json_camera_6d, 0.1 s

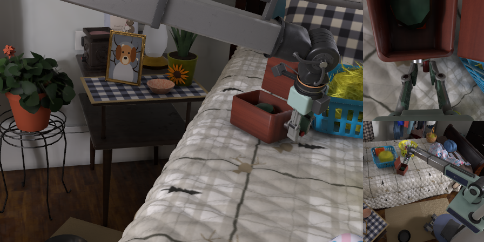R 272 22 1185, -2 71 70, 78 -43 46, 25. Base. Camera 1208, 8 -91 -41
{"arm": {"position": [0.272, 0.022, 1.185], "rotation": [-0.630, -0.554, 0.545, 0.777, -0.429, 0.461], "gripper": 0.025}, "base": [0.000, 0.000, 0.000]}

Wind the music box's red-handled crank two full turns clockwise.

{"arm": {"position": [0.266, 0.032, 1.185], "rotation": [-0.617, -0.563, 0.550, 0.784, -0.377, 0.494], "gripper": 0.024}, "base": [0.000, 0.000, 0.000]}
